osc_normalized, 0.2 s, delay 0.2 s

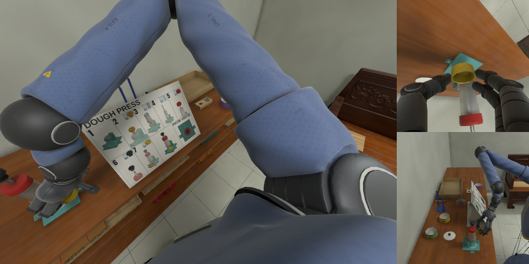R 485 250 903, 34 52 -78, -72 68 13, 46, tips 0 -35 177, 15 35 178, -15 32 177. Base. Camera 124 -44 1353, 58 -36 -73, -52 -85 0

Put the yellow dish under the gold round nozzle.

[-0.002, 0.027, -0.100, -0.006, -0.005, -0.056, 0.64, 0.000, -0.017, 0.003, 0.000, 0.011, 0.004, 0.000, 0.013, 0.004, 0.000, 0.000, 0.000]
